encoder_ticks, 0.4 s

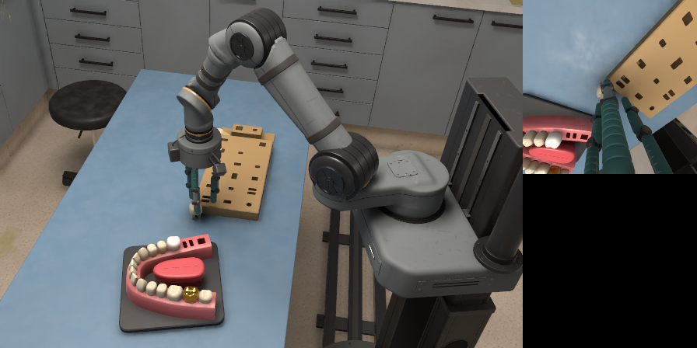R joints -6 48 41 111 -9 33 -31, 480 -221 911, 0 0 -100, -33 -94 0, 48. Torso joints 824. Base. Camera 505 818 1869, -13 -76 -64, -99 12 5
1977,2596,2514,3307,1949,2423,1697,48,824,0,0,2048

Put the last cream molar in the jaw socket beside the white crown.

1976,2597,2539,3302,1955,2400,1699,33,824,0,0,2048
